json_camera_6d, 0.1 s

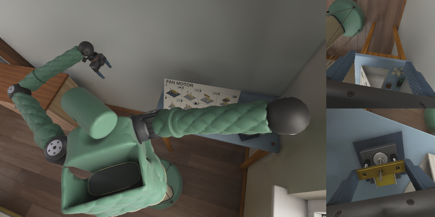R 589 128 1189, 15 47 87, -96 28 1, 83. L -398 -259 1258, 34 51 79, 35 -85 39, 90. Base. Camera 1296, -15 -47 -87
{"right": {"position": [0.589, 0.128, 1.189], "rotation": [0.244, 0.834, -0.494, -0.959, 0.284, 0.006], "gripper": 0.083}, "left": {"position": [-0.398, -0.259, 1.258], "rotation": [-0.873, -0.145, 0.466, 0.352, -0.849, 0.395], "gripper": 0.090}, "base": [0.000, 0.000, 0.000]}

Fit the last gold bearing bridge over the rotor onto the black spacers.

{"right": {"position": [0.589, 0.127, 1.188], "rotation": [0.244, 0.835, -0.494, -0.959, 0.284, 0.006], "gripper": 0.078}, "left": {"position": [-0.398, -0.259, 1.258], "rotation": [-0.873, -0.146, 0.465, 0.352, -0.849, 0.395], "gripper": 0.090}, "base": [0.000, 0.000, 0.000]}
